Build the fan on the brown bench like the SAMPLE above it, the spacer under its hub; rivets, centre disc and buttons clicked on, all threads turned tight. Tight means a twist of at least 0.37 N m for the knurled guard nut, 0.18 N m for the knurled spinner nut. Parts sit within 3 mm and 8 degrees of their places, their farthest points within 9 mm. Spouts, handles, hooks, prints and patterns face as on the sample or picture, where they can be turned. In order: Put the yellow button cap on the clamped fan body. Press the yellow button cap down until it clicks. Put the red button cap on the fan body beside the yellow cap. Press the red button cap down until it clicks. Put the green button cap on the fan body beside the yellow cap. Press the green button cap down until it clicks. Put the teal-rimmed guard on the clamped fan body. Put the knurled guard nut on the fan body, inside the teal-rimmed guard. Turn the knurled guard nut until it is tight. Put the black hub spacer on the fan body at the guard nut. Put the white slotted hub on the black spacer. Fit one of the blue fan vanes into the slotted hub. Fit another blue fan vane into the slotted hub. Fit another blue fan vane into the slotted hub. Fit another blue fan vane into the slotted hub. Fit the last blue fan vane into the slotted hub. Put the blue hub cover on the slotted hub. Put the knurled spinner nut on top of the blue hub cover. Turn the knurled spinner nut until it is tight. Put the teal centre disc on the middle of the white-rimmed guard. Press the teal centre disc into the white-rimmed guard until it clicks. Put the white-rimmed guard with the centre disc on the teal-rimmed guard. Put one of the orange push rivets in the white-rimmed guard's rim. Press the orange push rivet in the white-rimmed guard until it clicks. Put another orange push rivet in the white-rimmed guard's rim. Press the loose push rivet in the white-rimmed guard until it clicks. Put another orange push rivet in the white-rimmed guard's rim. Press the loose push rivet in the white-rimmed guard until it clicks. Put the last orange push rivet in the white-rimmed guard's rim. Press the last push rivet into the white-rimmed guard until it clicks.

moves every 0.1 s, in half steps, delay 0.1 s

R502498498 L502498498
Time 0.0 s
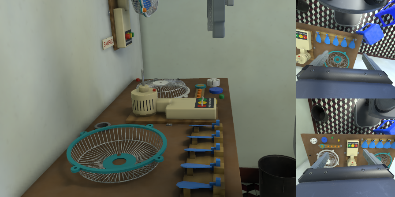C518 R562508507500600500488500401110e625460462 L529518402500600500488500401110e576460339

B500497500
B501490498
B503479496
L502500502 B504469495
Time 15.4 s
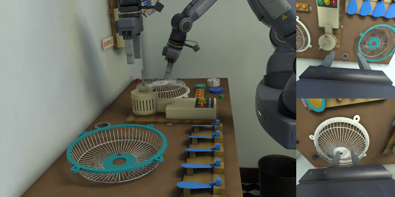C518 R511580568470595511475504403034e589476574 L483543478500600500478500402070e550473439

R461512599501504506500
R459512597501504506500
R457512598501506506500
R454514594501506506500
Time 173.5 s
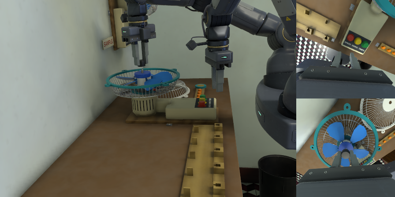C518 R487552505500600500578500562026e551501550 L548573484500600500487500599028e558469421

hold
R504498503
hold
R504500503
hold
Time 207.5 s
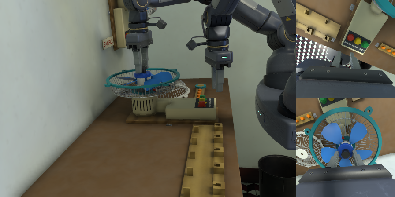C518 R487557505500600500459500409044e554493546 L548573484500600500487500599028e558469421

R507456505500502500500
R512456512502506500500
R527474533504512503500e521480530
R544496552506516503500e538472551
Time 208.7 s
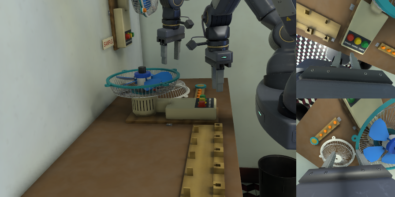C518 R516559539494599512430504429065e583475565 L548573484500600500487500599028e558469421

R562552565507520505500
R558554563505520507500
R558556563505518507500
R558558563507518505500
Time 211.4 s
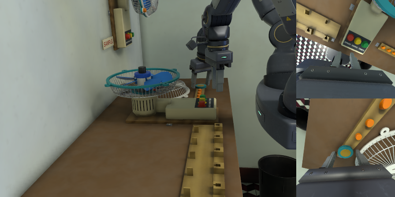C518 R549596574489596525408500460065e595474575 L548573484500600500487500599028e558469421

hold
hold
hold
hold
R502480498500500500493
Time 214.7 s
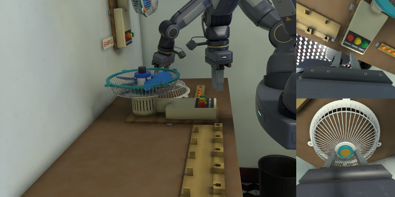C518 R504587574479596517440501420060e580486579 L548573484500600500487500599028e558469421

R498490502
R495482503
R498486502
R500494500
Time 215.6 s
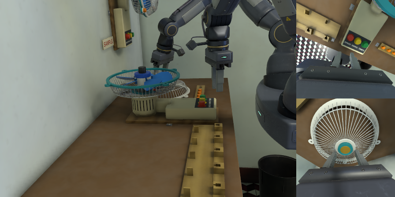C518 R503584575478596516440500420060e580486579 L548573484500600500487500599028e558469421

hold
hold
hold
hold
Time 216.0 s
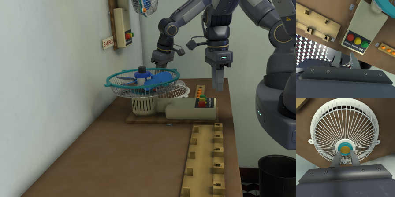C518 R503584574478596516440500420029e580486579 L548573484500600500487500599028e558469421

R502502500
R502504500
R502504498
hold
hold
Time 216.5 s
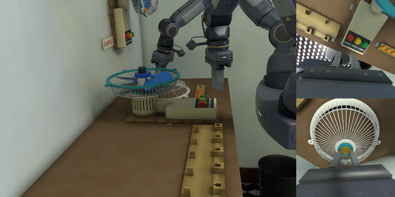C518 R503585575478596516440500420029e580486579 L548573484500600500487500599028e558469421

R502510498
R502518498
R502526500498500498500
R502532500
R502536500
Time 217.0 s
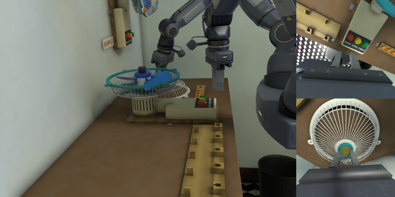C518 R503585575478596517440500420029e580486579 L548573484499600500487500599028e558469421

R502540500
R502544500
hold
R502534498
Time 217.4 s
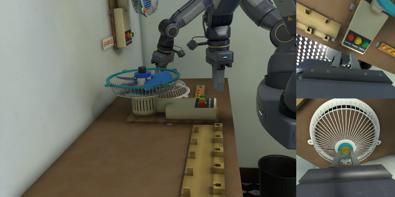C518 R503585575478596517440500420029e579487579 L548573484499600500487500599028e558469421

R502522498
R502512498
R502504498500500500500
R502502498
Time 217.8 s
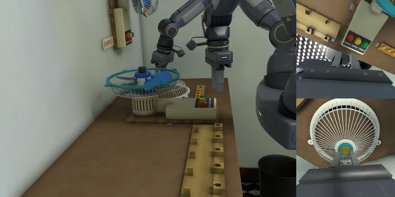C518 R503585575479596516440500420029e580486579 L548574484500600500487500599028e558469421

hold
hold
R500498498
R500494498500500500532
hold
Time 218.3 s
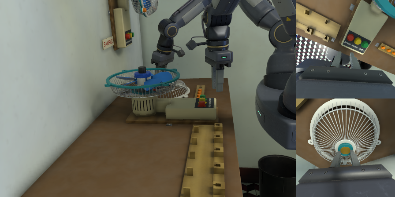C518 R503585575478596516440500420029e580486579 L548573484500600500487500599028e558469421

R502496498
hold
hold
hold
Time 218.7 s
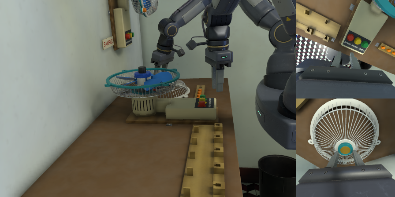C518 R503585575478596516440500420052e580486579 L548573484500600500487500599028e558469421

hold
hold
R502500498
R505506497
R507512495
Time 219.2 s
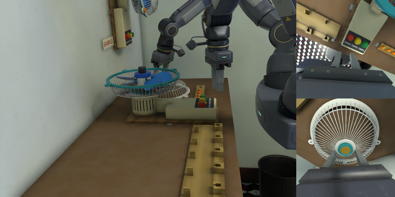C518 R503585575478596516440500420061e580486579 L548573484500600500487500599028e558469421

R505510495e497508508
R503504496
hold
hold
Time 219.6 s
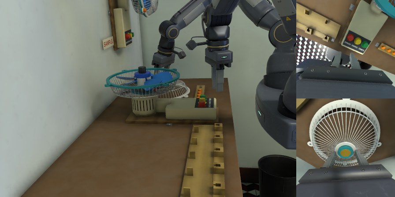C518 R504587574478596516440500420061e580487580 L548573484500600500487500599028e558469421

R502498500500500500482
hold
hold
hold
hold
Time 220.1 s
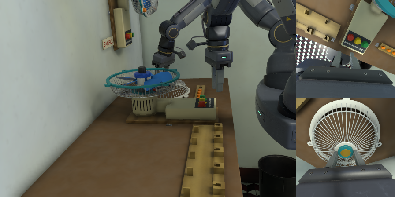C518 R504587574479596516440500420049e580487580 L548573484500600500487500599028e558469421

hold
R500498498500500500493
R500498498500500500504
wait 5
R502480498
R505458497
R513434494502502500500
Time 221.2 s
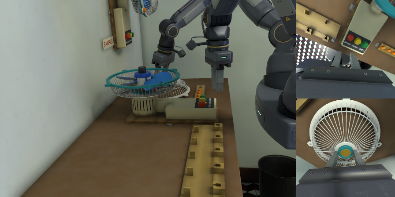C518 R504584574479596516440500420049e580486579 L548573484500600500487500599028e558469421

R522416492502506500500
R530404489500508500500
R533398485500510498500
R534392481502510498500
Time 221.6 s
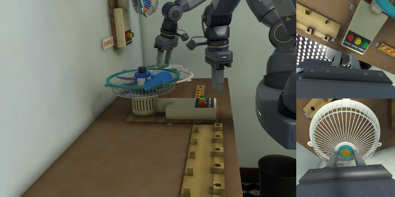C518 R509566572480596518437501423049e589478576 L548573484500600500487500599028e558469421

R530396477502510498500
R517402462500510498500e523480482
R500410443500510498500
R480428426500508500500
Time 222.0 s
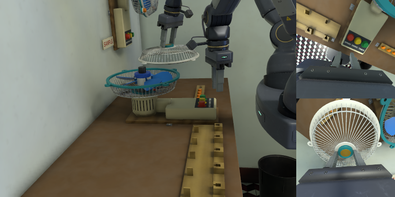C518 R513544565482596520431502428049e598470571 L548573484500600500487500599028e558469421

R466450411500506502500
R460470404500506502500
R456484401500506502500
R454502401500506502500
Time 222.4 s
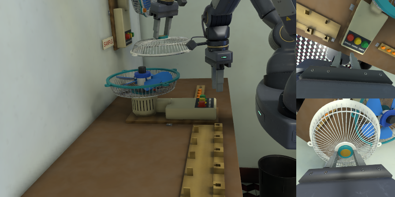C518 R506534546483596521427502432049e590471565 L548573484500600500487500599028e558469421

R454516401500506502500e424528457
R456524403500504502500
R455526405498504502500
R459526410498504502500
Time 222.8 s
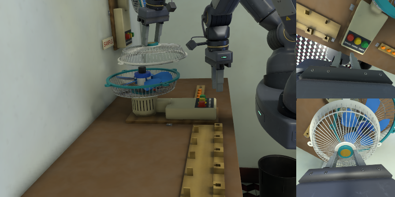C518 R495539524483596521424501435049e573476554 L548573484499600500487500599028e558469421

R462524414500504502500
R471518434
R482508460500502502500
R493502483
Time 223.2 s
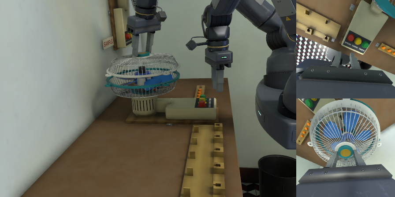C518 R487544508484596521422501437049e562483541 L548573484500600500487500599028e558469421

hold
hold
hold
hold
R504512501
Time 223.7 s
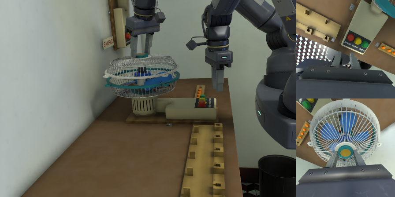C518 R487544506483596521422500437049e561484539 L548573484500600500487500599028e558469421

R506526501
R506528501
R504522499e491512505
R502510498
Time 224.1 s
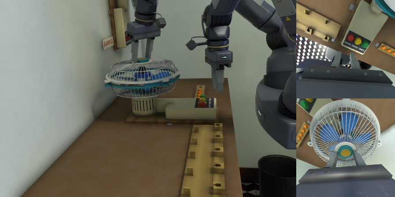C518 R487549507483596521422500437049e560485540 L548573484500600500487500599028e558469421

R502502500
R502500500500502500500
hold
hold
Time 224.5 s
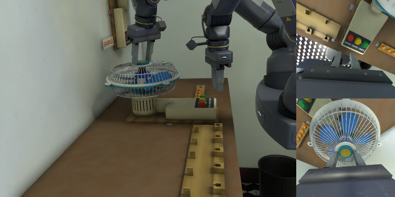C518 R487550506483596521422500437049e560486540 L548573484500600500487500599028e558469421

R502500502500500500521
hold
hold
hold
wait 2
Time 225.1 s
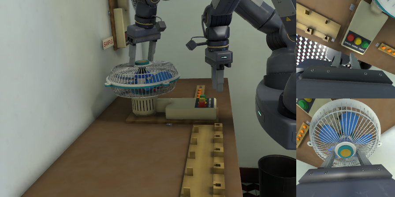C518 R487551507483596521422500438070e560486540 L548573484500600500487500599028e558469421

R502496498
R502480498
R504462503500500500460
R510460514500500500460
R518470527498500500460
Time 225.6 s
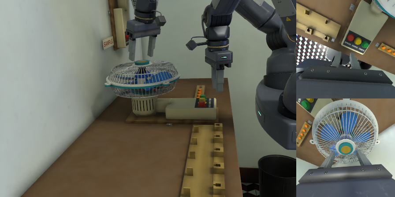C518 R487545507483596521422500438070e560485540 L548573484500600500487500599028e558469421

R532488552496500497500
R543508572495500495463
R552516586493500495500
R556518591491500492500e552482576 L501500504
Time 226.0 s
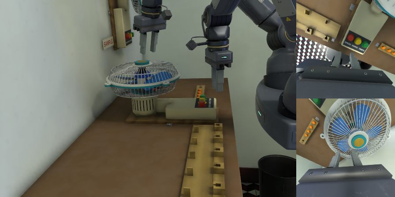C518 R494545520486597518422500437030e567480549 L548573484500600500487500599028e558469421

R557518593491500492500e555486572 L499502516500498502500
R557518597493500493500e560486563 L494508534497494506500
R559518597493500495500e562486553 L490514559496488511500
R557520595493500495500e563488547 L486520581495484515500
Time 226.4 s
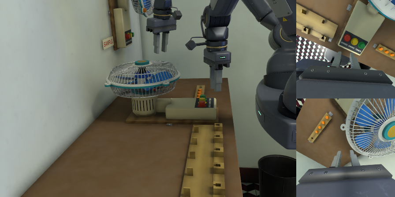C518 R507549541490599512422500437028e580476564 L547575489497600499484501599028e556470425

R557518593493500493500 L485524591495482515500
R555518593493500493500 L484528593495482517500
R555518593493502495500 L484530593497484518500
R557518595493502495500 L482534594497486516500
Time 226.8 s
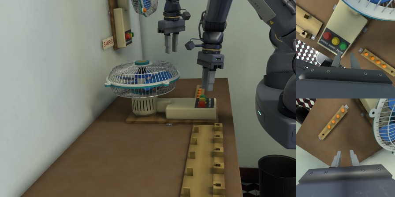C518 R519553562495600507422500437028e594473573 L543581510485599493471502596028e550475448

R554516588493500493500 L481536586498488514500
R551516582493500493500 L485536577498490512500
R538512561495500495500 L491528555500492510500
R524508537 L495520532501494506500
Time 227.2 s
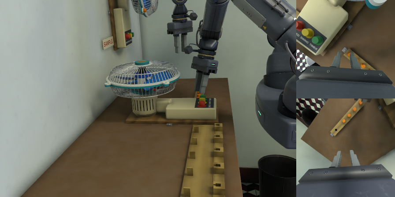C518 R530557581499600501422500438028e604472577 L539589528477597489462501592028e550484470

R511502516 L498510512
R504498503500500500500
hold
R502498498
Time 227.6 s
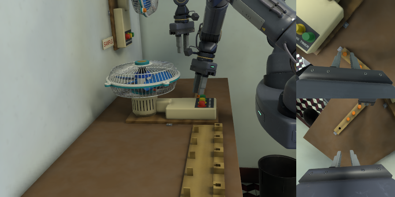C518 R532558585500600500422500438028e605472578 L539591531475596489460500592028e551487475

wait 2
R501498496 L501498496
hold
R501498496
hold
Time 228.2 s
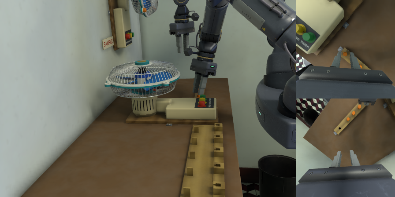C518 R532558585500600500422500438028e606472578 L539591531475596489460500592028e551487475

hold
L501510496500500502500
L501520496
L503522496
L503518496500500502500
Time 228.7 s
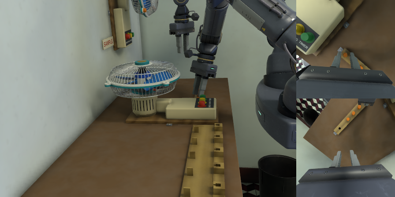C518 R532558585500600500422500438028e605472578 L539593531474596489460500592028e551488476

L501510496
L500502498
hold
L502498498500500500482
hold
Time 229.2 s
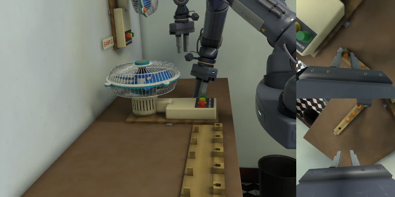C518 R532558585500600500422500438028e605472578 L539596530474596488460500592028e551489477

hold
hold
hold
hold
hold
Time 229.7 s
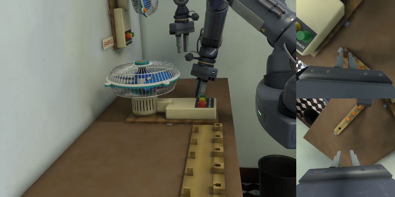C518 R532558585500600500422500438028e605472578 L539596530474596488460500592014e551489477

hold
L500482498
L500462498
L497446493
L492438488
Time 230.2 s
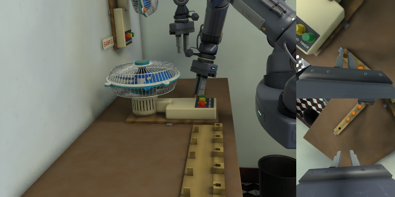C518 R532558585500600500422500438028e605472578 L539591530474596488460500592014e551487476

L481426479500496500500
L471414469500494500500
L466406464500492498500
L466406464500492500500
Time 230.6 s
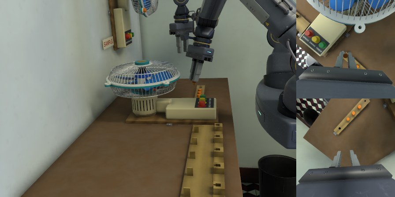C518 R532558585500600500422500438028e605472578 L533573525474596488458500591014e553480466

L464410463500494500500
L458410460500494500500
L450420457498492500500
L439426455498492500500
